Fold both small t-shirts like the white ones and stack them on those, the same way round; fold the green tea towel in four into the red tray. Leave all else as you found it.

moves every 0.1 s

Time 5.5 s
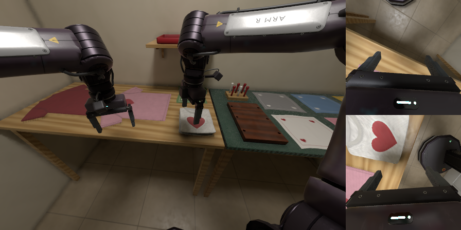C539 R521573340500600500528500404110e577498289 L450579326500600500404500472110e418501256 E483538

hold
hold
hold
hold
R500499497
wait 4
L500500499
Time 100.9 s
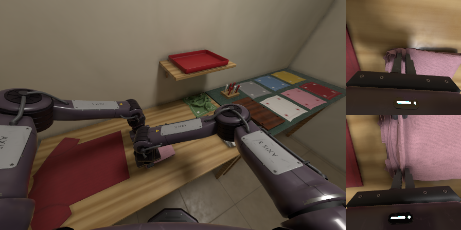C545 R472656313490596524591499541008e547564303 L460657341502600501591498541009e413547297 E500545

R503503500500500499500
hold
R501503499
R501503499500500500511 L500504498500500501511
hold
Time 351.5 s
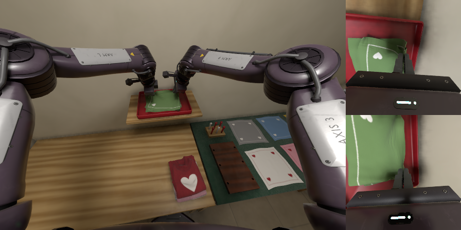C545 R506599396474585546488450586002e564526299 L471600391494587549489451586003e434519296 E500545

R498515511499500500500 L498516510499500500500
R498516510 L498516509
R499515507499500500500 L499514507499500500500
R501513503499500500500 L500513504
R501509501 L501509502
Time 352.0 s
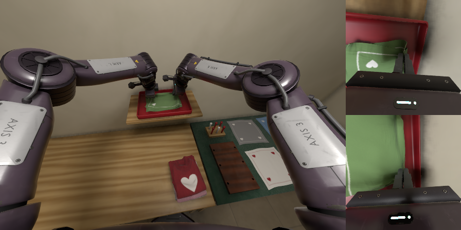C545 R505607401474586544488452587002e557533301 L471608396494588547489452587003e438527299 E500545

R501507499499500500500 L500506500499499500500
R501503498 L499503499
L499503498500500500500
hold
hold
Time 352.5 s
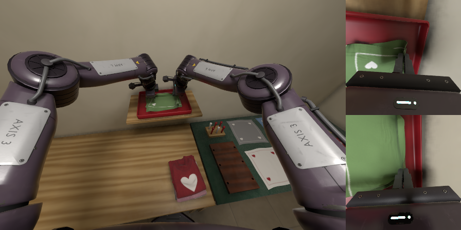C545 R505609402474586543488453587002e555535302 L471609397494588547488452587003e438529300 E500545

hold
hold
R501499499500500500524 L500501499499500500523
R501498499 L500499499
R500497499 L499498499
R500495499 L499496499
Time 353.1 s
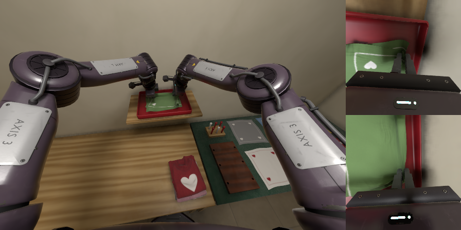C545 R505608402474587543488453588013e555535302 L471608397494588547488453588016e439528300 E500545

R501494498 L500496498e504507503
R501495497 L501497497e502510503
R501492497 L500493496e503504502
R501488495500500500504 L500488496500500500504
R503483491 L501483493
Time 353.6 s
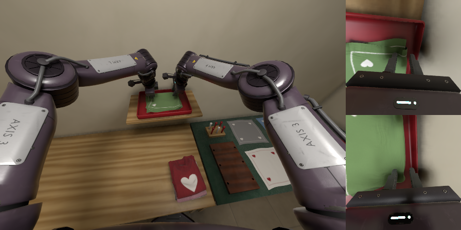C545 R505604401474587543488453587030e555533301 L471605397494588546488453588030e438528300 E500545

R503480488500500500510 L501479488500500500510
R504476483499500500500 L500475483
R506474478498500500510 L499473478498500500510
R508473473498500500500 L497472473
R510473469497500499510 L495473467497500500510
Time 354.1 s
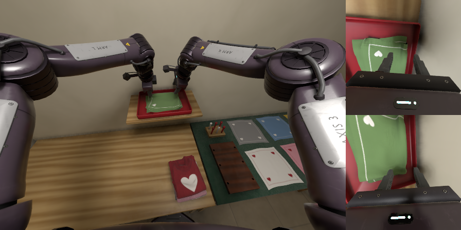C545 R507591392474587541488455588050e565522297 L470592387494589545489455588050e431520295 E500545

R513473465496500499500 L494474462496500499500e482483486
R514475461496500500510 L493475458496500499510e481482484
R516477457495500499500 L492477454494500499500e481483482
R518479455493500499510 L491479452493500499510e485480479
R518483455492500499500 L491482452493500499500e487478476
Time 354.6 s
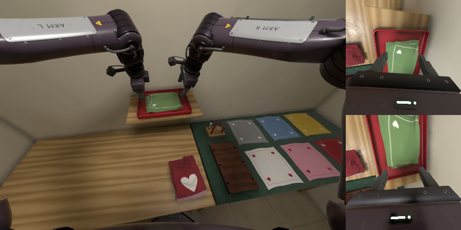C545 R515578372475591534488462592081e580510288 L466579365496593537488463592080e419509284 E500545

R518486456492500499500 L491485452493499500500e487482477
R517490459493500499500 L491490455493499500500e488487479
R515493464495500499500 L491493461494500499500e490488479
R511495472496500499500 L493495470495500499500e492491484
R507497480497500500500 L497497478
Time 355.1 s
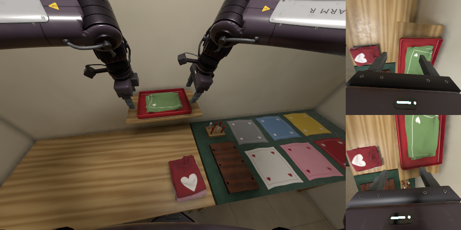C545 R523573352477594525487472595081e591506280 L461573344497596527487473595080e410501272 E500545

R504499489498500500500 L499499489498500500500
L500500497
L500500499
hold
hold
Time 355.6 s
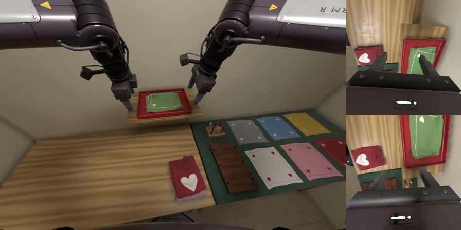C545 R524573349477595523487474596081e593506278 L461573341497597525487475596080e410500270 E500545

hold
L501499497
R501499498 L501499497
hold
hold
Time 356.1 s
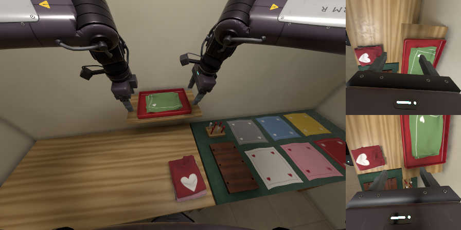C545 R524572349477595523487474596081e593506278 L461573340497597525487474596080e410500270 E500545

hold
R500499498
hold
hold
hold
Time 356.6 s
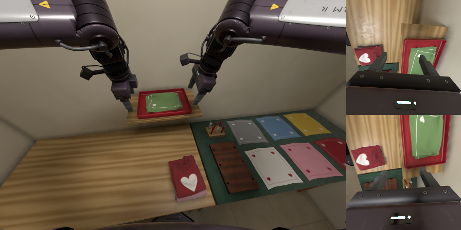C545 R524572349477595523487474596081e593506278 L461573340497597525487474596080e410500270 E500545

hold
hold
hold
hold
hold
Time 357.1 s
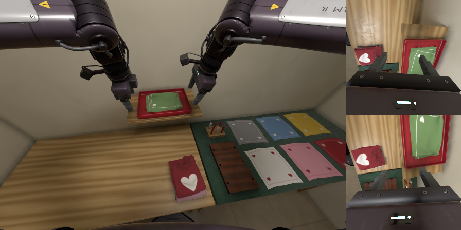C545 R524572349477595523487474596081e593506278 L461573340497597525487474596080e410500270 E500545

done
